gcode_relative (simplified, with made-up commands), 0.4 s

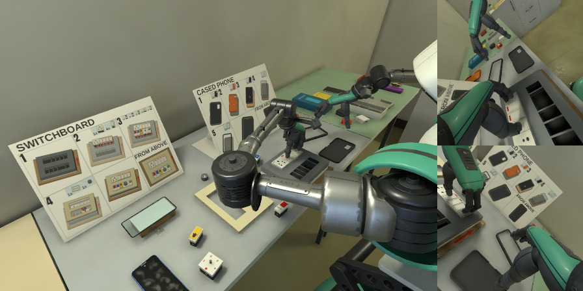R 468 -247 125, 0 0 -100, 94 34 0, 96, tips 15 -12 123, 21 106 124, 4 106 125, -13 107 122, -28 104 102. L 472 -36 78, -3 7 -100, -22 97 7, 54, tips 15 -11 125, 23 -81 125, 6 -81 125, -10 -40 66, -21 -39 59. Camera 17 612 633, 67 -47 -58, -59 -81 -2

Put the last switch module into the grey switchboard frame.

T1 G91 G1 X0.0 Y-0.1 Z0.0
T2 G91 G1 X9.7 Y8.5 Z19.8 A-0.4 B-1.4 C-9.0 S38.8
T2 M100 (thumb) 1.2 -15.1 -1.5
T2 M100 (index) -0.4 9.5 -0.8
T2 M100 (middle) 0.0 9.3 -0.9
T2 M100 (ring) 0.1 0.3 -1.8
T2 M100 (little) -0.3 0.0 -2.0
